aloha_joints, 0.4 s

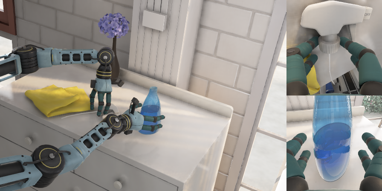R joints 71 -19 -72 30 5 -16 147, 712 208 74, 81 55 -22, 56 -83 0, 96, tips 19 -56 131, 19 56 131, -19 56 131, -19 -56 131. L joints 85 50 -79 63 -79 98 -66, 545 337 30, -12 -26 -96, 18 -95 24, 30, tips 18 15 133, 19 -32 134, -19 -41 131, -19 41 131. Torso joints 701. Camera 307 -937 862, 27 82 -50, 96 -26 9
[1.489, 0.881, -1.380, 1.101, -1.387, 1.715, -1.160, 0.27, 0.018, 0.015, 0.133, 0.019, -0.032, 0.134, -0.019, -0.041, 0.131, -0.019, 0.041, 0.131, 1.241, -0.335, -1.249, 0.531, 0.079, -0.283, 2.571, 0.86, 0.019, -0.056, 0.131, 0.019, 0.056, 0.131, -0.019, 0.056, 0.131, -0.019, -0.056, 0.131, 0.701]

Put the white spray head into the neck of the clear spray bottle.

[1.543, 0.875, -1.344, 1.079, -1.360, 1.766, -1.191, 0.14, 0.019, 0.003, 0.129, 0.019, -0.013, 0.130, -0.019, -0.041, 0.131, -0.019, 0.042, 0.131, 1.239, -0.329, -1.248, 0.543, 0.077, -0.288, 2.572, 0.74, 0.019, -0.049, 0.131, 0.019, 0.049, 0.131, -0.019, 0.049, 0.131, -0.019, -0.049, 0.131, 0.701]
